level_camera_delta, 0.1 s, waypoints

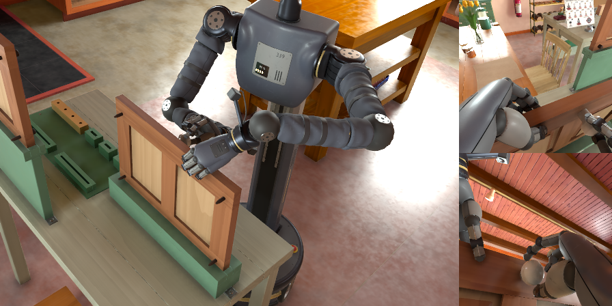R -42 826 1008, -70 2 -71, -20 -96 17, 16, tips -6 26 124, 34 67 125, 6 45 69, -10 42 62, -22 41 56. L -12 812 915, -36 81 46, 79 0 62, 19, tips 15 -29 124, 20 -64 125, 4 -63 125, -12 -63 121, -28 -61 110. Base. Camera 1194, 6 65 76, 100 -10 0

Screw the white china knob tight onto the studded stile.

R501500501500500501484t514513500i493486497m500500499r500500500l501500499 L500500501500499501486t503479493i500514495m501506498r500501500l500500500 B500500500
